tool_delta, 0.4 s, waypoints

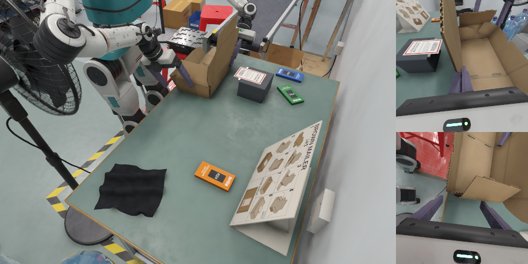R -84 617 799, 40 90 16, 86 -31 -40, 117. L 144 627 964, -37 57 -73, -91 -5 41, 2. Base. Camera 1390, 0 75 66, 100 0 0

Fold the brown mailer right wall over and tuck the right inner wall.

R502501501500500499500 L496502505504499505498 B500500500
